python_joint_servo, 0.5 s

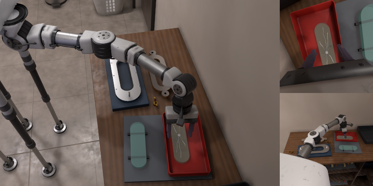R joints 0 92 83 38 83 82 44, 917 -292 66, 6 -30 -95, -99 -15 -1, 70. Torso joints 614. Camera 813 -803 990, -6 60 -80, 99 10 1
arm.servo_j([-0.005, 1.599, 1.456, 0.668, 1.441, 1.433, 0.763])
arm.gripper.move(0.070)
torso.move(0.614)

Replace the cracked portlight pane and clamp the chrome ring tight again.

arm.servo_j([-0.220, 1.620, 1.455, 1.270, 1.446, 1.402, 0.375])
arm.gripper.move(0.076)
